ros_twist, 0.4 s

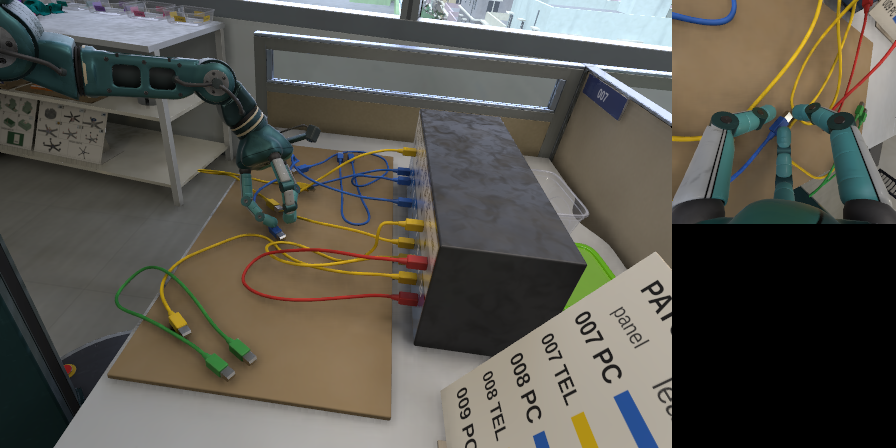R 334 -171 42, -4 -64 -77, -89 -34 32, 23, tips 0 -20 153, 18 10 153, -17 10 152. Base. Camera 35 -687 442, 52 64 -57, 81 -59 7

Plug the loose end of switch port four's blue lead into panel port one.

twist: {linear: {x: -0.022, y: 0.015, z: -0.012}, angular: {x: 0.00, y: 0.00, z: 0.13}}
gripper: {position: 0.021}
thumb: {thumb_x: 0.000, thumb_y: 0.003, thumb_z: 0.000}
index: {index_x: -0.001, index_y: -0.001, index_z: 0.000}
middle: {middle_x: -0.001, middle_y: 0.000, middle_z: 0.002}
cmd_vel: {linear: {x: 0.000, y: 0.000}, angular: {z: 0.000}}
